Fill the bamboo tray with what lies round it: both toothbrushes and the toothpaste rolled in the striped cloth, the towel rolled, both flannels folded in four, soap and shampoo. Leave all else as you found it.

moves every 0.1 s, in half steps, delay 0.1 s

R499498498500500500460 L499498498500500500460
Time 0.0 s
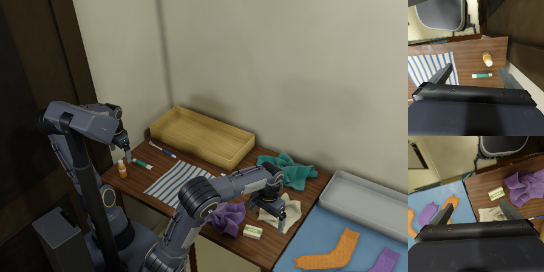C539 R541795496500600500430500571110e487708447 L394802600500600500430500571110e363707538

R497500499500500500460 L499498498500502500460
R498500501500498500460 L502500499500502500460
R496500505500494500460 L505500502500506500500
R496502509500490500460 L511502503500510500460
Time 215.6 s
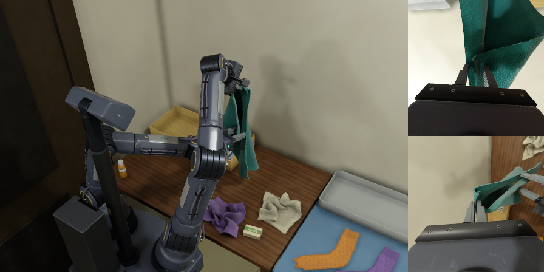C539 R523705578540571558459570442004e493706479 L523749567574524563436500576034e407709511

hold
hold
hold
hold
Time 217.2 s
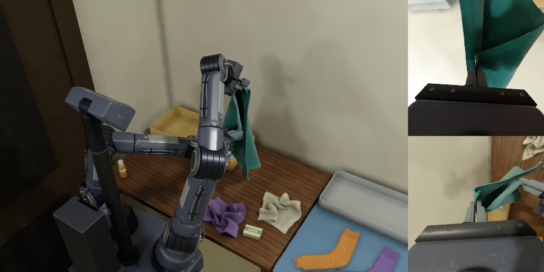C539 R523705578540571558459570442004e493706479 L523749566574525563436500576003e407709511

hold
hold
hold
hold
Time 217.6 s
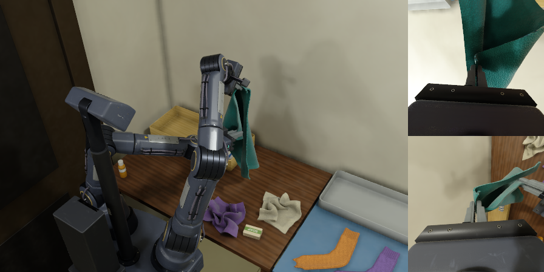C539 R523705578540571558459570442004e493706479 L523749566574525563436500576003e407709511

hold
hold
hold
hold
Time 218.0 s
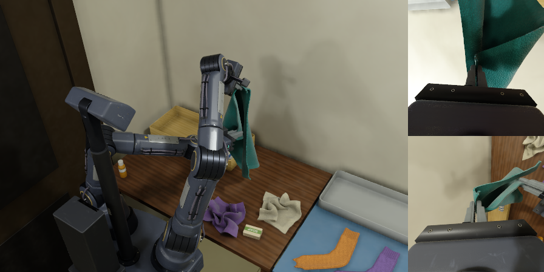C539 R523705578540571558459570442004e493706479 L523749566574525563436500576003e407709511

hold
hold
hold
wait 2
R494498499 L494498502
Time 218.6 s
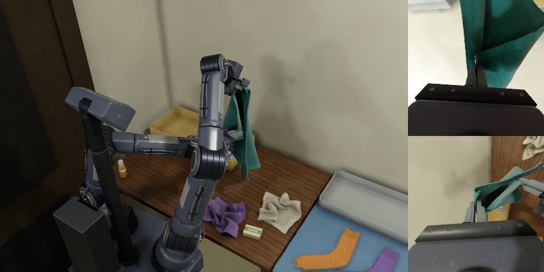C539 R523705578540571558459570442004e493706479 L523749566574525562436500576003e407709511

L488498504501504502500e491500494
R490500500 L479496508502510503500e480498489
R486500497 L471496511503514505500e471494496
R483500497497500499500 L461496515503518505500e462488509
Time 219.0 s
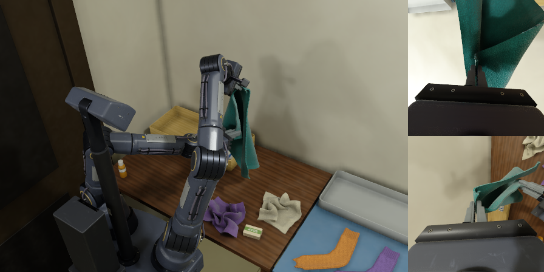C539 R522705578540571558459570442004e493706479 L520749568576525559439498579003e405709509

R482500498 L455496516503520508500
R480502499498500501500 L450498520504524509500
R479502498498500501500 L447498522505526511500
R478502496497500502500 L444498522505528511500
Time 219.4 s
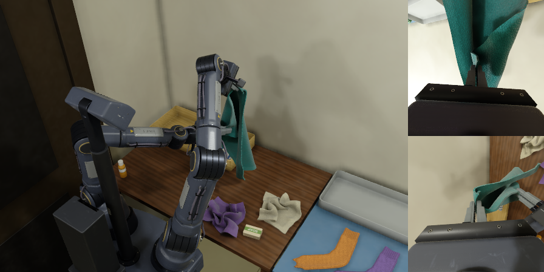C539 R519706578539572557459569441004e493706479 L511748572583528548452493587003e396706514

R476502497 L441496524505528511500
R474502498497498502500 L439496525504528512500
R475502495497498502500 L440496522505528514500
R474504494497500502500 L440494519506528513500
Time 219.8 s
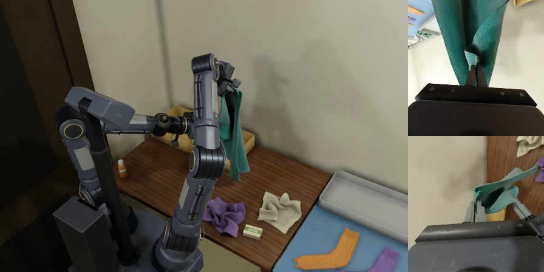C539 R515707577538574556458567439004e492706479 L499748577588534532471487595003e381703529

R475504495496500501500 L443494520506526513500
R475504495496500501500 L444496522505524514500
R475504495497500502500 L446496520505522514500e468504513
R477504494497500502500 L451494517505518514500e475504510
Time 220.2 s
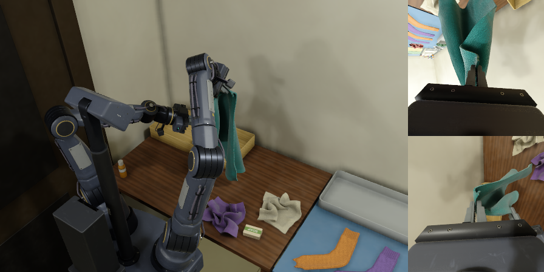C539 R510708577538576554457565438004e492706480 L488747581589542517491481598003e371703531

R475504495495498503500 L451492517505516514500e484502501
R472506495495498503500 L451490517505518514500e493502493
R469508494495500503500 L451488517506518515500e497502492
R468510493493500505500 L448486516507518517500
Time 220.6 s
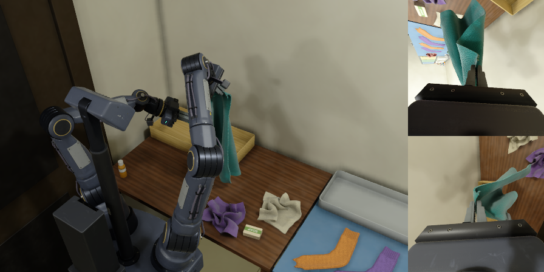C539 R505709576535578552456563436004e491706480 L478746585586550507505478597003e367704532

R467508494493500505500 L447484515507518517500
R467508494493500505500 L447484515507516517500
R467510494493500505500 L450484515507516517500
R465512492493500505500 L450484515508514519500
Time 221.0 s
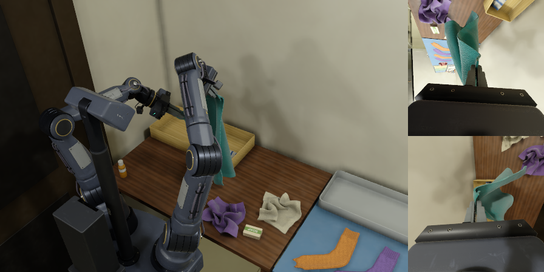C539 R498711575533581548454559433004e490706482 L467743589580560500519474595003e367704531

R464512493492500506500 L450484515508514519500
R467510494492500506500 L452482511510512518500
R468510493493500505500 L453482513508510519500e509498499
R470510492493498505500 L458484510508506519500e519496489
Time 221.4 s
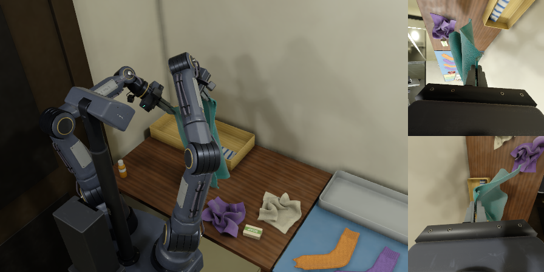C539 R491714575530585544452553431004e489705484 L457739592571570497531472591003e368704532

R470510492493498505500 L461484507507504517500e527496483
R470510492493500505500 L462484505509504516500e533496477
R470510492492500506500 L462484505510502518500e539496475
R472508491492500506500 L463484503509502520500e540498477
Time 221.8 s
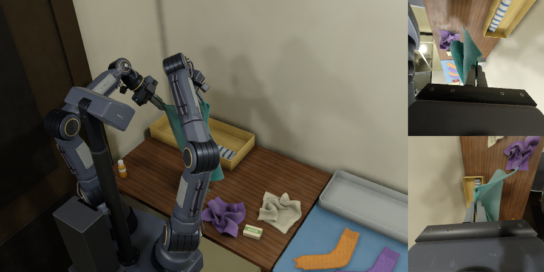C539 R485716573528587540450549428004e488705485 L448736594562579499538471588003e373703528

R470510492492500506500 L463482503510502522500e543498478
R467512491492500506500 L461482503510502522500e546500478
R467512491492500506500 L461482503510500522500e546502478
R470510492490500507500 L461482503510500522500e548504481
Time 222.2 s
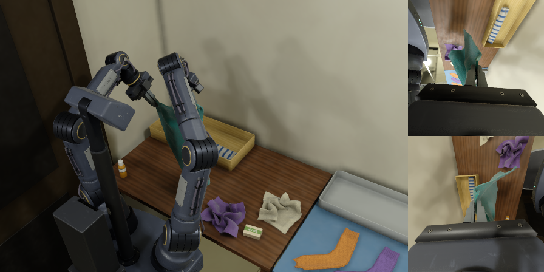C539 R479719572524591535449543426004e487705487 L441733595549587505543471586003e382703523

R470510492490500507500 L462482502513502523500e549504483
R470512492490500507500 L464482501513502523500e550506485
R470510489492500506500 L466482500510502522500e547508487
R472510491492500506500 L467484501509502520500e536506492
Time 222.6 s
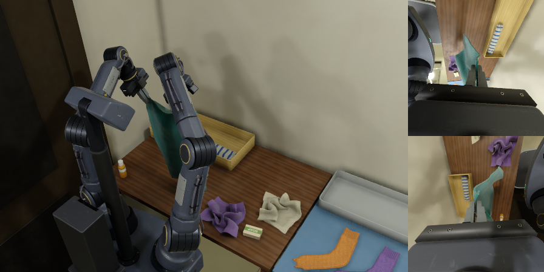C539 R473721571520594529447535423004e486705490 L433729596534593512548471583003e392704519

R474510491492500506500 L470484502510502518500e531506493
R475508493493500505500 L471486501510500518500e530506494
R478506493493500505500 L474486498509500516500e530506494
R483506493495500503500 L479488498506502513500e527506496
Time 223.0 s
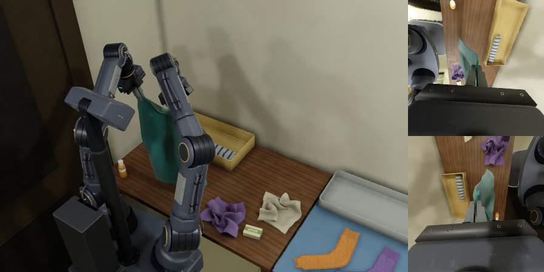C539 R468723569517596524446530421004e485705492 L427726597522596518552473581003e399705518

R487504495495500503500 L484492499505502511500e525506497
R489502495 L489494498503500508500e520506498
R493502497 L492496498503500505500e519504499
hold
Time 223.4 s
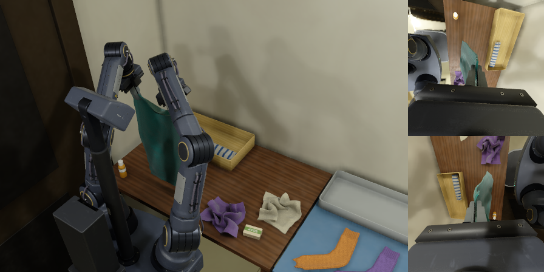C539 R466724569515596521445526421004e484705494 L424725597515597521554474580003e404707517

hold
hold
hold
hold
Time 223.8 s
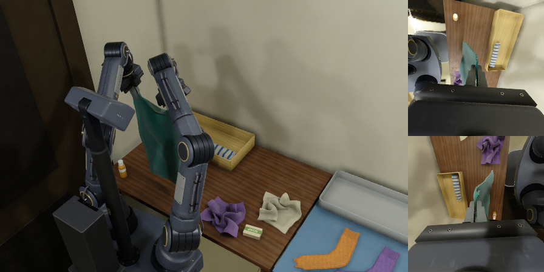C539 R465724569515596522445526421004e484705493 L424725597515596522554474580003e406707517

L499498496
hold
hold
hold
